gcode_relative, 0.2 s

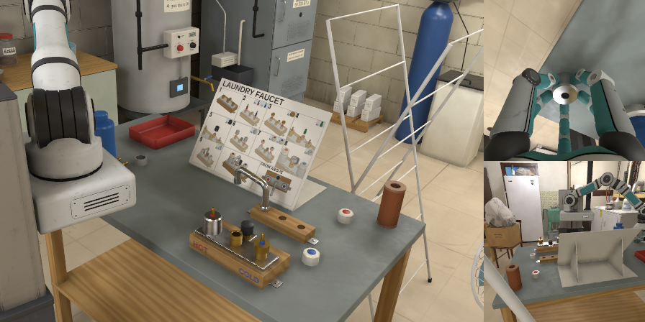R 251 609 888, 0 0 -100, -10 -100 0, 46, tips 0 -28 147, 27 -8 147, 19 26 147, -19 26 146, -27 -9 147. Base. Camera -242 -914 1609, 58 68 -45, 78 -62 6

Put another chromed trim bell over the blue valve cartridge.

G91 G1 X0.0 Y0.0 Z0.0 A0.0 B0.0 C0.0 S27.5
M100 (thumb) 0.0 9.6 -2.8
M100 (index) -5.6 1.1 -3.4
M100 (middle) -5.9 -9.2 -2.7
M100 (ring) 6.5 -8.3 -2.8
M100 (little) 10.3 3.4 -3.6
